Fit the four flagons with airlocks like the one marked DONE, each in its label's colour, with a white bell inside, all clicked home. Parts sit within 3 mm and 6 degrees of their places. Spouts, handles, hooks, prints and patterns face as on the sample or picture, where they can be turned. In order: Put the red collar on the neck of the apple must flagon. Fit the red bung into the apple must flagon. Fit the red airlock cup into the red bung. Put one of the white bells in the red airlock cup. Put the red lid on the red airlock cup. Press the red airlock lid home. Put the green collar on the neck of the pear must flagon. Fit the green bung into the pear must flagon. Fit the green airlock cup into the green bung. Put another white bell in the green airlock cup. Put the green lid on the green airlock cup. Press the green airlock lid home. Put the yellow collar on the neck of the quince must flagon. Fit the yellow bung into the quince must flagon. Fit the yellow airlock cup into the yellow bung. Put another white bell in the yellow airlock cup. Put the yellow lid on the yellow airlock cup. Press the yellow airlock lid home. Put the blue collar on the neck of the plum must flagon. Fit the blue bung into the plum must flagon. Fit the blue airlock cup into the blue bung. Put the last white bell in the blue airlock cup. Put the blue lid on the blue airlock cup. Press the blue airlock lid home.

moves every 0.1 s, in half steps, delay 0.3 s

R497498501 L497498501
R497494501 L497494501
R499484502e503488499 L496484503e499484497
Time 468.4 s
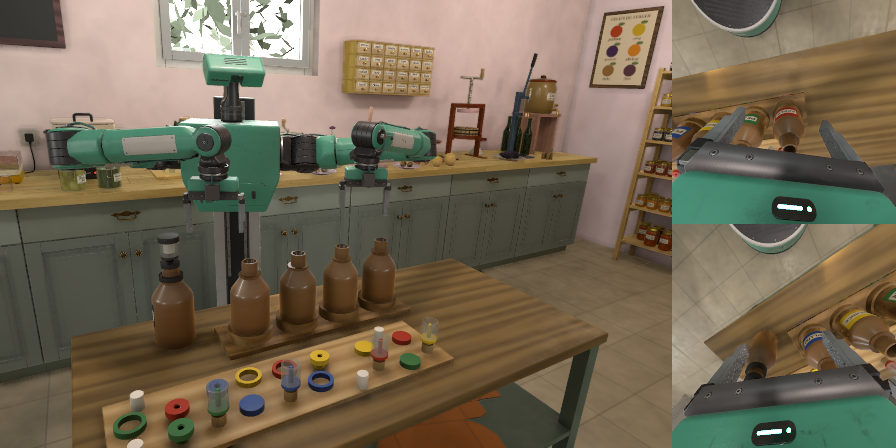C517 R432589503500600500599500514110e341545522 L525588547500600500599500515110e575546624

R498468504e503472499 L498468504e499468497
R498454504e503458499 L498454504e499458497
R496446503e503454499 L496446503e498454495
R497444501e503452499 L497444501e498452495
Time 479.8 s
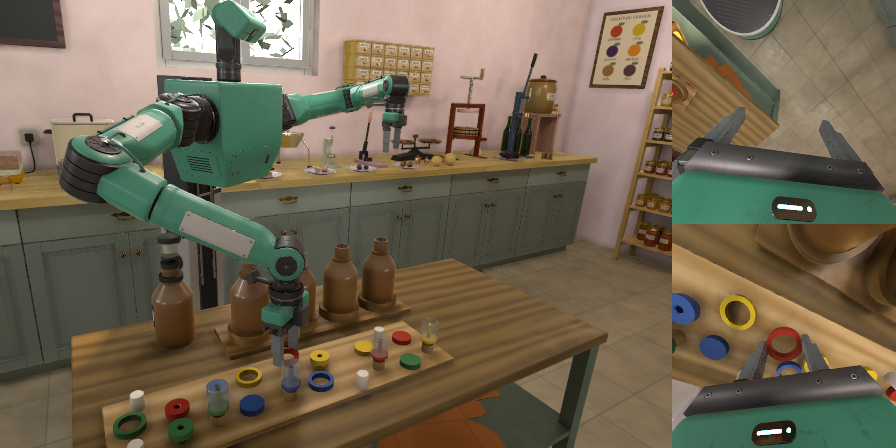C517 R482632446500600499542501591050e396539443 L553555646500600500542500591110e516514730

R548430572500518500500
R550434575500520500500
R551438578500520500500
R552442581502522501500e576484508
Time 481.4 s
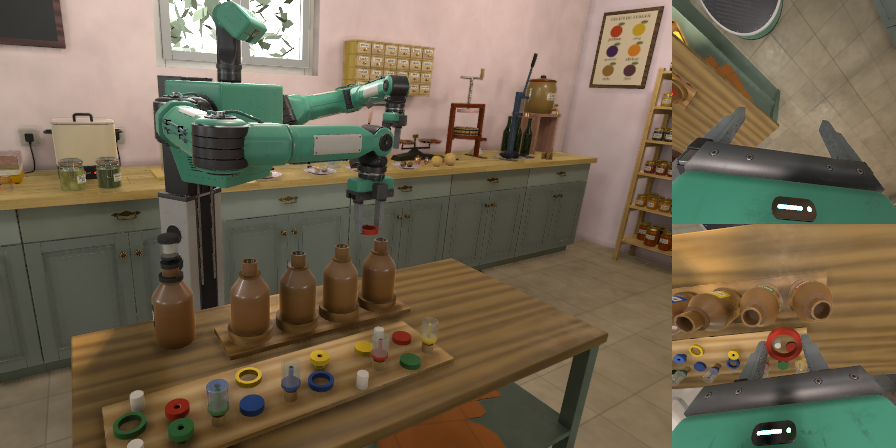C517 R528585513500600499584500554050e453529458 L553555647500600500542500591110e516514730

R511528519
R500524504
R498514499
R496506498501500498500
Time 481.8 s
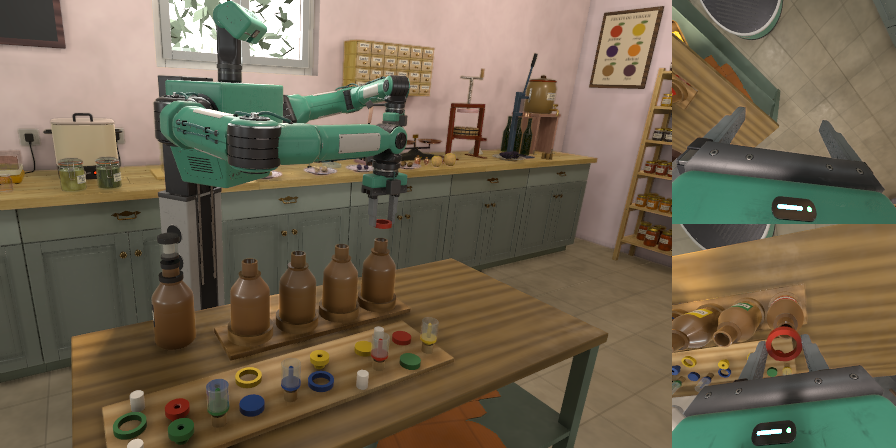C517 R536588523500600499586501552050e462531466 L553555647500600500542500591110e516514730

hold
hold
hold
hold
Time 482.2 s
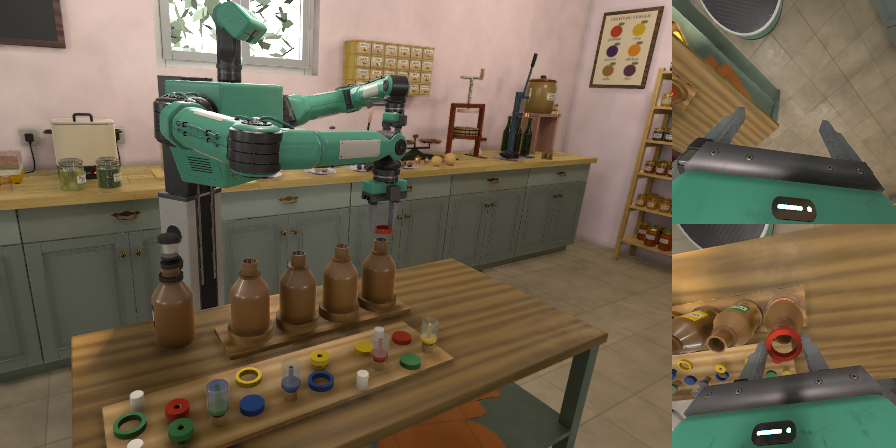C517 R536591523501600499586500552050e462532466 L553555647500600500542500591110e516514730

hold
R496498498
hold
R496498498
R496498498
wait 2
R498502499
R499506502
R499506502
R498504499
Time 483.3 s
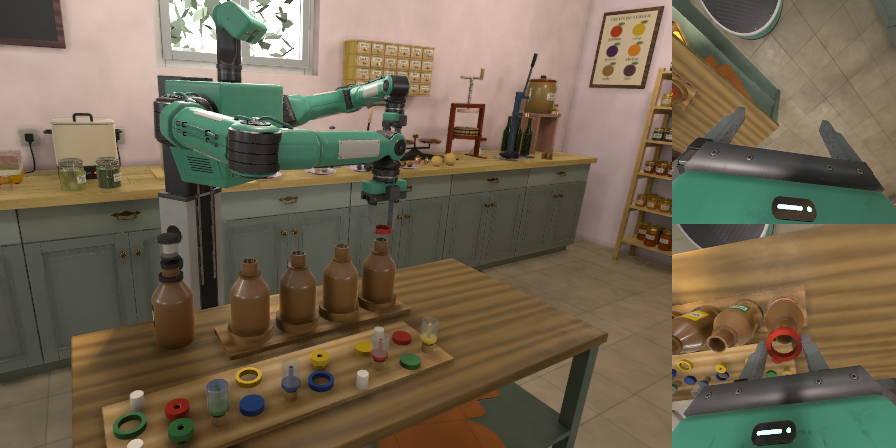C517 R536591523501600499586500552050e462532465 L553555647500600500542500591110e516514730

hold
hold
hold
R498506499501500503500
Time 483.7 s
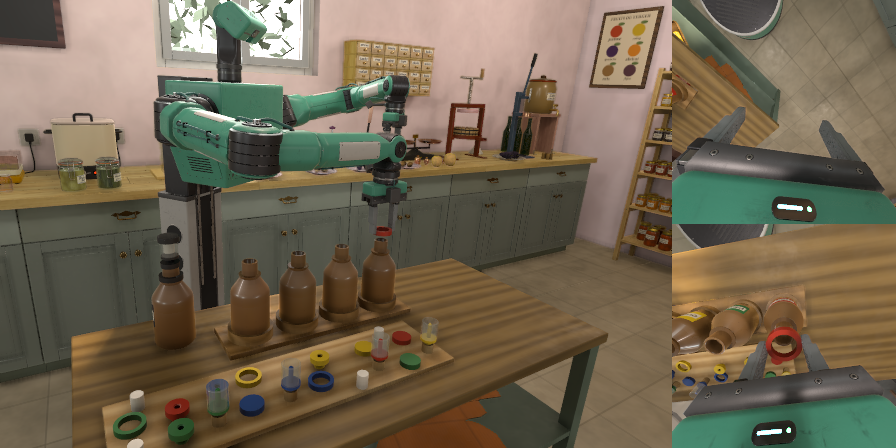C517 R536592523501600499585500552050e462533466 L553555647500600500542500591110e516514730

R498514499
R498518499
R498518499e503504504
R496516498
R496514498
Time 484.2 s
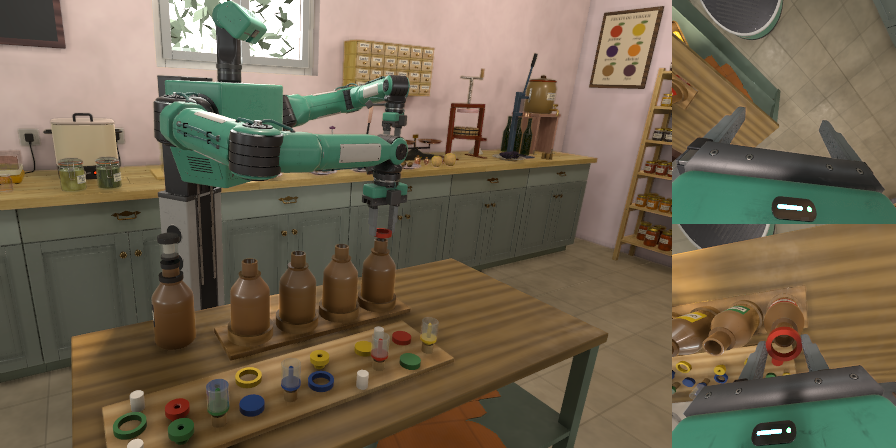C517 R536594523499600500585501552050e463534466 L553555647500600500542500591110e516514730

R496510498
hold
hold
hold
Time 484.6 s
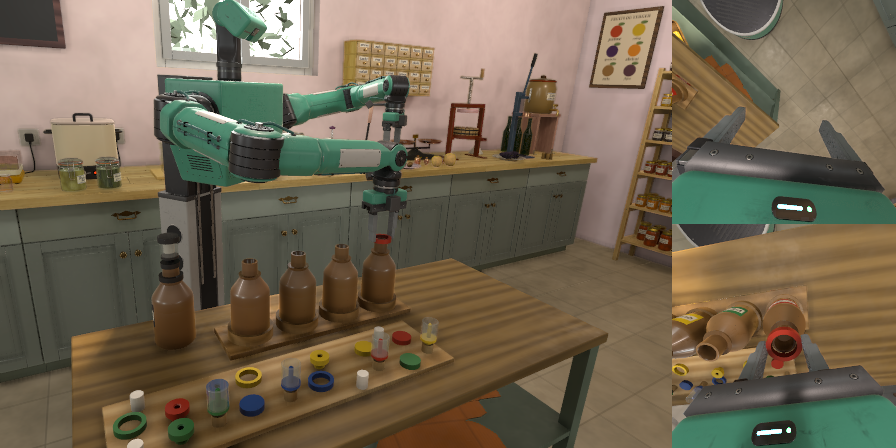C517 R536598523499600500585501552050e463535466 L553555647500600500542500591110e516513730

R497508501
R497518501
R497524501
R498520499
R496516498
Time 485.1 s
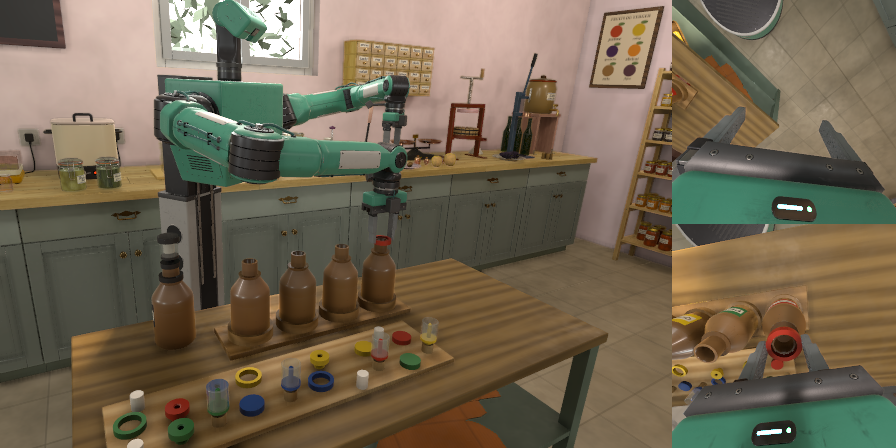C517 R536599523499600500585501552050e463536467 L553555647500600500542500591110e516513730

R496510500501500498519
R496506500
R498502499
hold
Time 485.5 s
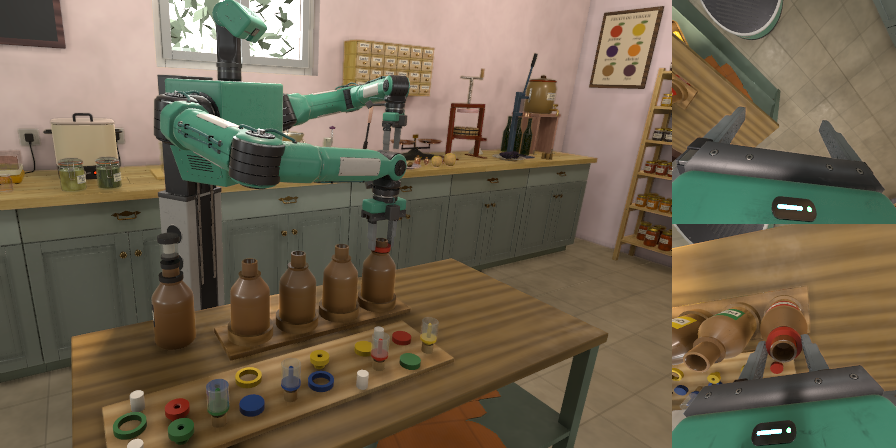C517 R536604523499600500585501552050e463538467 L553555647500600500542500591110e516513730

hold
hold
R496494500
R496482500
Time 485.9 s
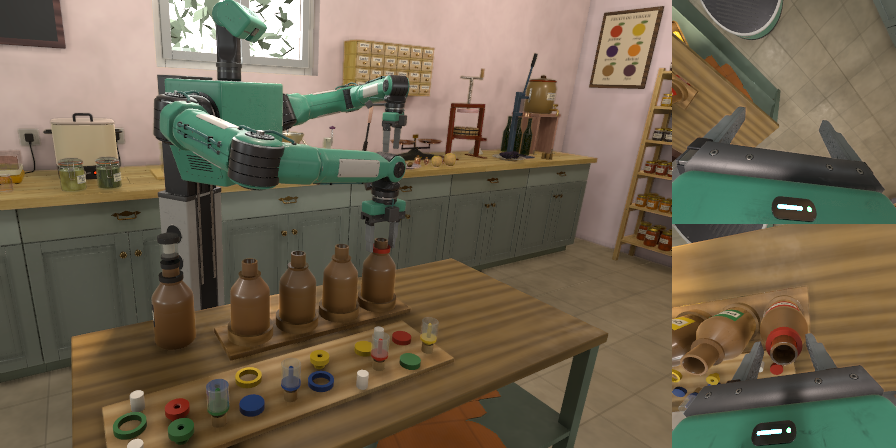C517 R536605523500600500585500552069e463538467 L553555647500600500542500591110e516513730

R496466498
R494446495
R487436485500500500492
R467448462
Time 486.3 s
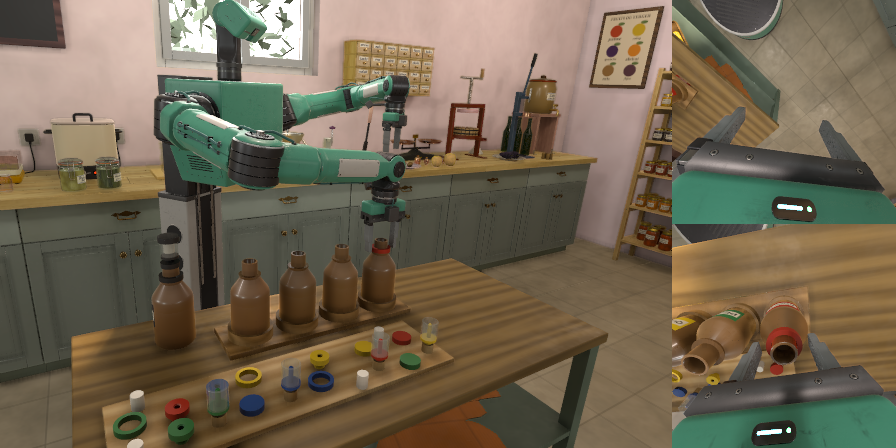C517 R536602523500600500585500552069e462537466 L553555647500600500542500591110e516513730

R444470437500498500500
R428492419500496500500
R424504413500494500500
R424512414499494502500
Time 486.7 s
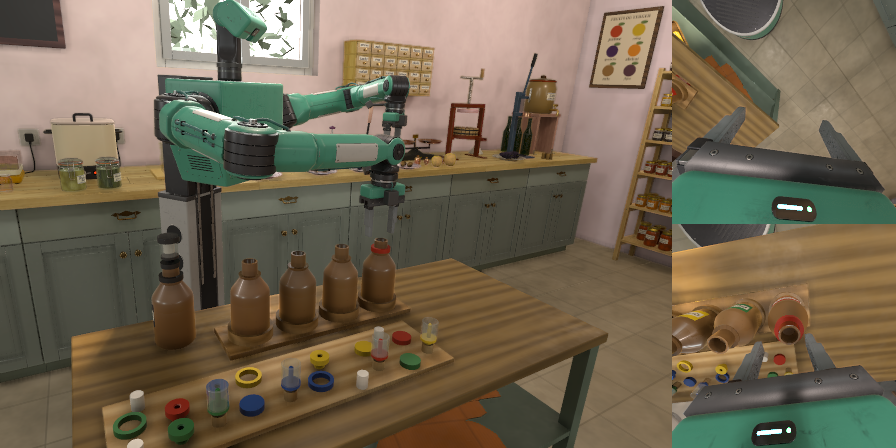C517 R531592518500600500585500552061e455532460 L553555647500600500542500591110e516513730

R425516415499494502500
R427518416500494500500e406498464
R425520415500494500500
R425520415500494500500
